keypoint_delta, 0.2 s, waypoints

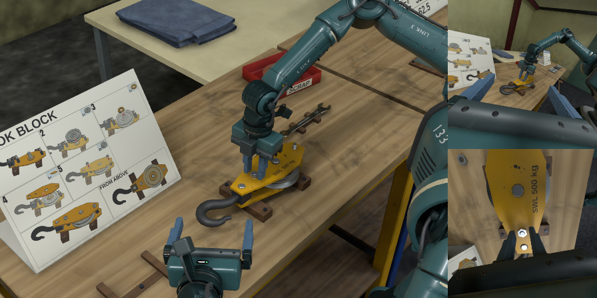R 71 905 1033, -2 100 1, 80 3 -60, 28. L -18 735 692, 13 7 99, 99 -7 -12, 110. Base. Camera 996, 0 63 78, 100 0 0

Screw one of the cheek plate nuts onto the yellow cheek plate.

R500501500499500499501500502 L500500500 B500500500
